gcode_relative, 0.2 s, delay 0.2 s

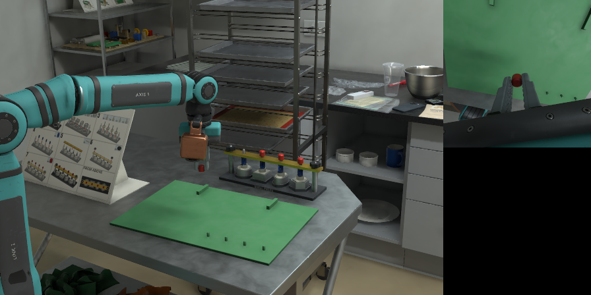R 616 58 163, -1 0 -100, 80 -60 -1, 17. Camera -188 -1311 799, 50 79 -35, 84 -55 -3

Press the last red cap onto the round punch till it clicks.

G91 G1 X39.3 Y24.2 Z0.3 A0.0 B0.0 C0.0 S0.0
